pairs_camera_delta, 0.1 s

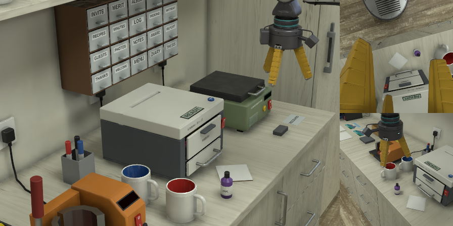R 303 -91 1528, 1 92 39, -54 34 -77, 101. Camera 1731, -1 -92 -39

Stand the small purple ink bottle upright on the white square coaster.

position x=+0 y=+0 z=+0
